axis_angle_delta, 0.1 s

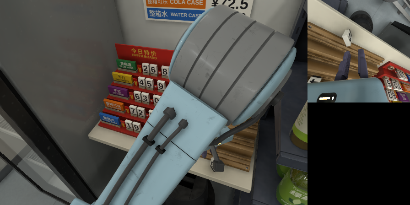R 452 -125 89, 1 1 -100, -69 72 0, 20. Base. Camera 78 -176 678, 63 36 -69, 41 -91 -11

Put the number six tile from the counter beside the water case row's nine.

position: -0.1 -2.0 -0.8; rotation: -0.32 0.28 -0.90 1.7
base: 0.0 0.0 0.0
